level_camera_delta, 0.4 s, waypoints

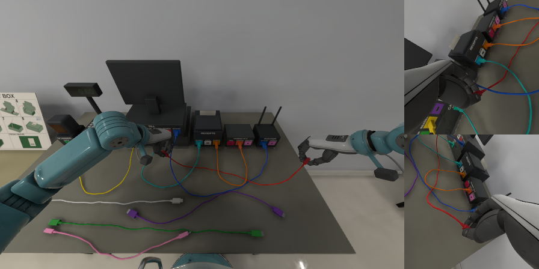R 361 393 260, 3 100 2, -65 1 76, 6, tips 16 36 124, 21 57 126, 4 57 125. L -139 409 305, -4 100 2, -53 0 -85, 6, tips 15 -37 124, 22 -57 125, 4 -58 125. Base. Head 0 46. Camera 518, 0 72 70, 100 0 0

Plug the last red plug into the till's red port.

R397509529500454501494t502518494i499488495m501494497 L505479507499551500494t502483493i499510496m500506498 B500500500 E500500
